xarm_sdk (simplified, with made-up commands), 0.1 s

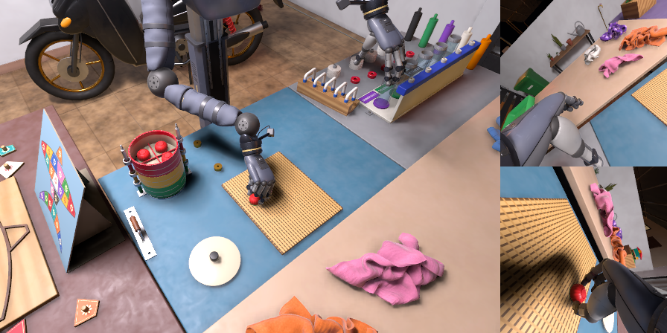R 620 -249 31, 12 -41 -90, 99 16 6, 19, tips 15 22 124, 15 68 125, 7 44 67, -10 41 60, -21 40 54. L 630 127 343, 0 0 -100, -100 0 0, 96, tips 15 12 123, 21 -106 124, 4 -106 125, -13 -107 122, -28 -104 102. Base. Camera 1056 -576 818, -53 37 -76, 56 83 1
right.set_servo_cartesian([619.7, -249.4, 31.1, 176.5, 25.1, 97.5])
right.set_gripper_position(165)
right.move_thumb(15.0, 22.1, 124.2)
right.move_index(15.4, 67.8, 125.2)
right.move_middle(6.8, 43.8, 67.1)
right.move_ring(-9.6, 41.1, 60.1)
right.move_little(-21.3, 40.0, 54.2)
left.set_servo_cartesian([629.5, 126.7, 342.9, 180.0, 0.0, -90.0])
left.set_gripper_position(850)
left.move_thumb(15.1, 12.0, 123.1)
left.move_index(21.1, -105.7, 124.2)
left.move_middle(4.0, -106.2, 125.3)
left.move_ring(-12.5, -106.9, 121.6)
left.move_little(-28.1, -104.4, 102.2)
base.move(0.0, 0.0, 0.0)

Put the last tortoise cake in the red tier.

right.set_servo_cartesian([617.9, -250.5, 52.9, 176.6, 25.1, 97.5])
right.set_gripper_position(29)
right.move_thumb(15.2, 27.1, 123.4)
right.move_index(16.0, 62.7, 124.2)
right.move_middle(6.8, 43.8, 67.0)
right.move_ring(-9.7, 41.3, 59.9)
right.move_little(-21.0, 40.0, 54.1)
left.set_servo_cartesian([629.7, 126.4, 342.8, 180.0, 0.0, -90.0])
